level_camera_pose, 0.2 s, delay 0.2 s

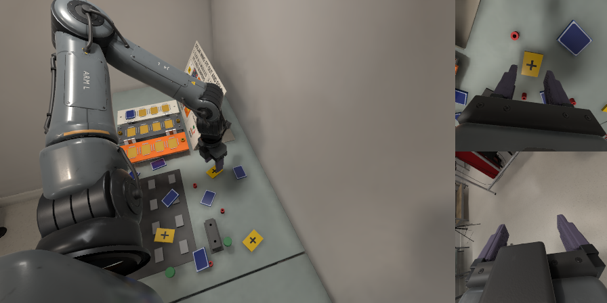R -465 513 -502, -68 59 -44, -13 49 86, 94. L -52 623 437, 0 100 0, 70 0 -71, 51. Base. Head 72 52. Camera 1463, 0 78 62, 100 0 0
R384628125432559456487549586094 L487656359500600500570500429051 B500500500 E500500

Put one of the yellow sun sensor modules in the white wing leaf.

L487664359500600500570500429051
